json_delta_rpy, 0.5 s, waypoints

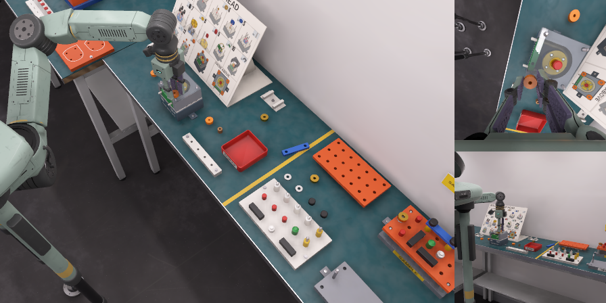R 674 -110 134, 0 0 -100, 100 1 0, 24. Base. Camera 48 -783 1144, 44 34 -83, 58 -82 -3

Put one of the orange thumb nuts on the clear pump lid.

{"arm": {"position": {"x": -0.6, "y": -0.3, "z": -9.0}, "rotation": {"roll": 0.0, "pitch": 0.0, "yaw": -0.1}, "grip": 0.16}, "base": {"forward": -0.1, "left": -0.1, "turn_left": 0.0}}
